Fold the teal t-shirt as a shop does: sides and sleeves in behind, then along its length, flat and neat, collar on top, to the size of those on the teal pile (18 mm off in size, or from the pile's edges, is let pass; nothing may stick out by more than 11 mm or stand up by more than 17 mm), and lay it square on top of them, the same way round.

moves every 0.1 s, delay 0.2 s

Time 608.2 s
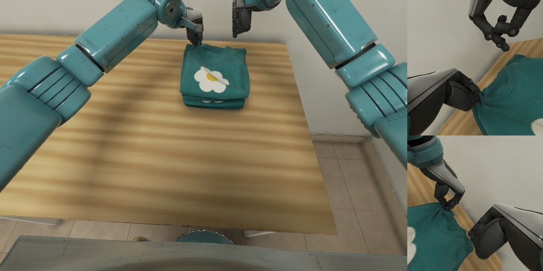C559 R523581384492599509474490596000t521544581i518548625m506544575e573559300 L493594391510599514467516407000t513451620i523445625m505447624e434561306

Rt495446533i503547498m498551545
Rt497456516i503530497m499558528
Rt498472500i503517496m500535510
Rm500519500
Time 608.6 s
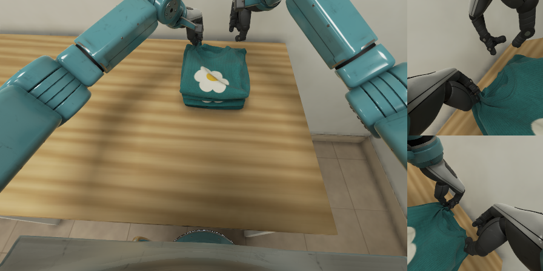C559 R523581384492599509474490596046t517516623i518589628m505565617e573559300 L493594391510599514467516407000t513451620i523445625m505447624e434561306

Rm500507499
Rt500498499
Rt501499500i501501500
Rt520511502i501507497m500505499
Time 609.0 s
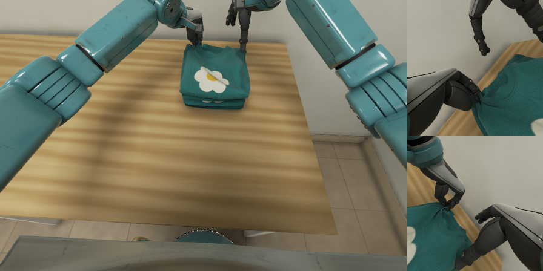C559 R523581384492599509474490596096t515490624i521605625m504603627e573559300 L493594391510599514467516407000t513451620i523445625m505447624e434561306

Rt550541495i502517492m500517496
Rt559571478i504532479m500531489
Rt536590458i505532477m500539480
Rt499580455i504520483m500526485
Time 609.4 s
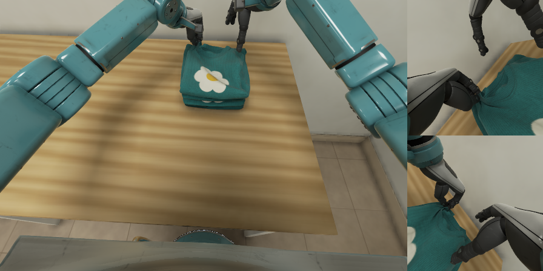C559 R523581384492599509474490596096t535499625i522610622m504612625e573559300 L493594391510599514467516407000t513451620i523445625m505447624e434561306

Rt481551469m500514490
Rt483523486i500501498m500505495
Rt491503500i496490509m500492506
Rt494487510i491462522m500453520
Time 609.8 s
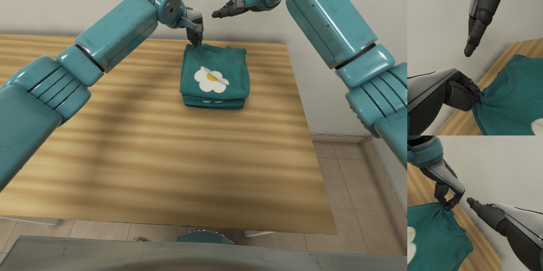C559 R523581384492599509474490596034t568594579i526638604m504648607e573559300 L493594391510599514467516407000t513451620i523445625m505447624e434561306

Rt487471513i491431522m501408501
Rt476459507i495428513m502407464
Rt468456495i499446501
Rt476469493i501474496m501481467
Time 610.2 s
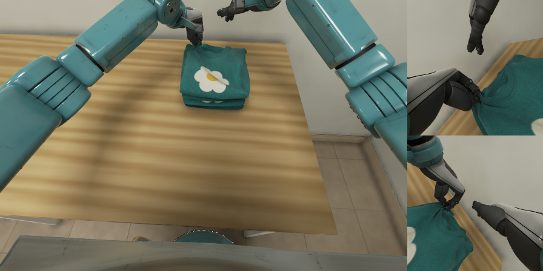C559 R523581384492599509474490596000t555589586i518604625m504603625e573559300 L493594391510599514467516407000t513451620i523445625m505447624e434561306

Rm501497490
Ri501495499m500499494
Rt497497498i500496499
R499502501501499500500
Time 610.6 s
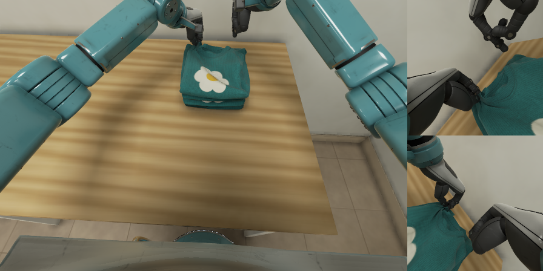C559 R523581384492599509474489596000t524547582i517551625m506544579e573559300 L493594391510599514467516407000t513451620i523445625m505447624e434561306

R498504501502499500500i500499500
R498505502503500500500
R497506503504500500500
R497508502505499500500
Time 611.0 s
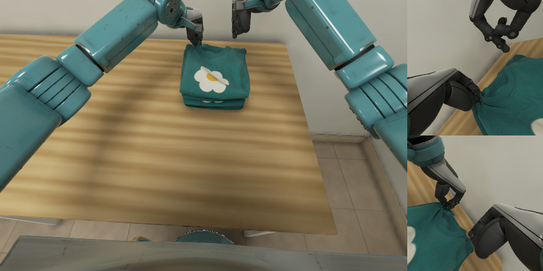C559 R522582384492599510473488595000t522544580i517548624m506544575e573560300 L493594391510599514467516407000t513451620i523445625m505447624e434561306

R497509502506499501500
R498509502506499501500e507509496
R497511502506499501500
R498511501506499500500
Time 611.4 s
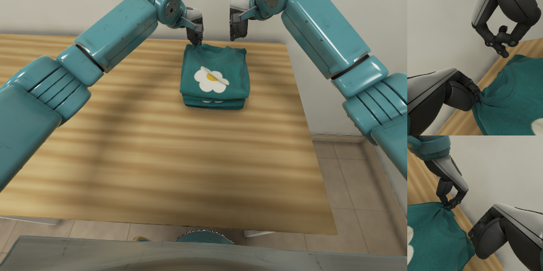C559 R521585385491598517472481594000t522544580i517547624m506544575e573563298 L493594391510599514467516407000t513451620i523445625m505447624e434561306

R498512500505500500500
R498512500504500501500
R498511501503500501500
R499511501
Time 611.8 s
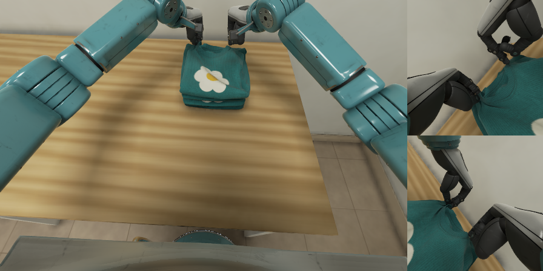C559 R520589386491596525471473592000t522544580i517547624m506544575e575567296 L493594391510599514467516407000t513451620i523445625m505447624e434561306

R500510501
R500509502
R500507502
R500506501
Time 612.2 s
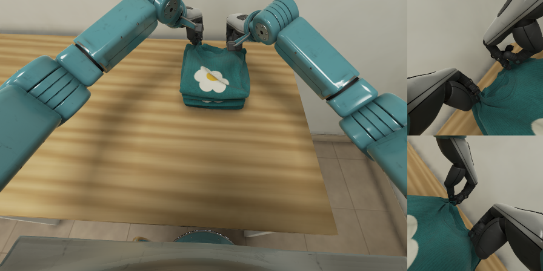C559 R520594387490596528472471591000t522544580i517547624m506544575e575570295 L493594391510599514467516407000t513451620i523445625m505447624e434560306

R500505501
R500503501
hold
hold
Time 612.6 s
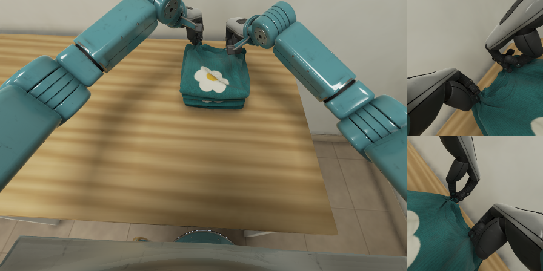C559 R520596387490596528472471591000t522544580i517547624m506544575e575571295 L493594391510599514467516407000t513451620i523445625m505447624e434561306

hold
Ri499501500
hold
hold
Ri499503501
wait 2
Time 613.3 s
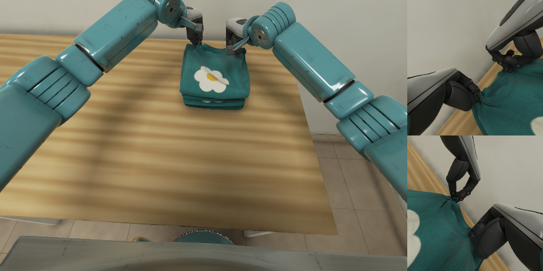C559 R520597387490596528472471591000t522544580i517546624m506544575e575571295 L493594391510599514467516407000t513451620i523445625m505447624e434561306

R500502500
R500503500
R500503500
R500503500
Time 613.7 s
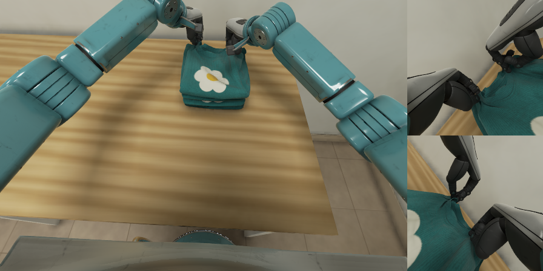C559 R520597387490596528472471591000t522544580i517549625m506544575e575571294 L493594391510599514467516407000t513451620i523445625m505447624e434561306

Ri500499500
R500501500
R501501501
R501501503i500498499
